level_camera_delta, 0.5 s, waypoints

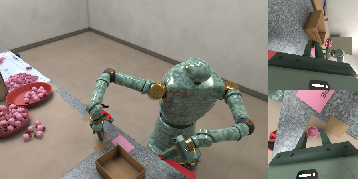R -162 932 832, 14 99 0, -2 1 -100, 43. L 174 843 628, -89 41 -21, -46 -84 28, 14. Camera 945, 2 58 81, 100 -3 0

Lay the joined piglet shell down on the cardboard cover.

R511482496498499498490 L500500500500500500486
